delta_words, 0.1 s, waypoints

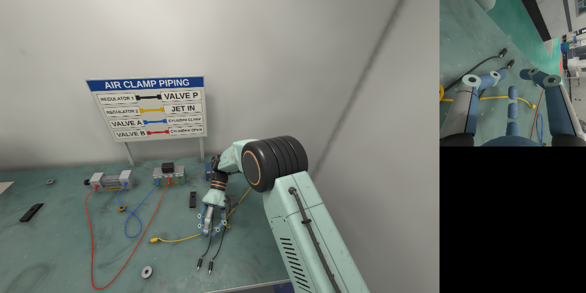R -42 603 284, -23 54 -81, -91 -42 -3, 30, tips 0 -22 147, 20 11 147, -20 12 146. Base. Head -7 38. Camera 1522, 0 61 79, 100 0 0

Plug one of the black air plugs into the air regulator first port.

R left 7 down 22 near 22 ccw 2t500500500i500500500m499501500 B500501500 E499499
